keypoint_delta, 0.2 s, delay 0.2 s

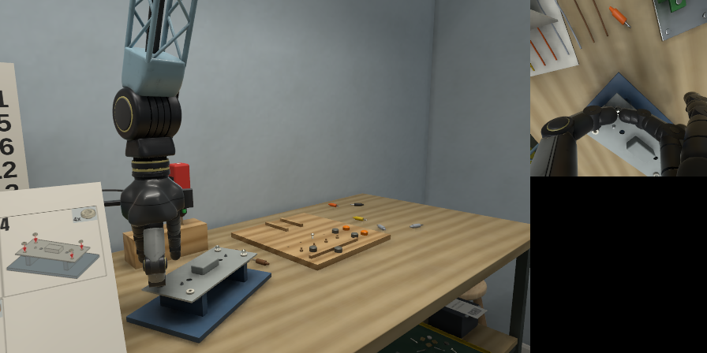R -188 277 615, 0 100 -2, -24 2 97, 1, tips 0 -14 158, 30 111 167, 0 10 160, -30 111 168. Camera 349, 0 17 99, 100 2 0

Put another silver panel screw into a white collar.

R500501500501500495499500504t500499500i500500500m500501500r500499499
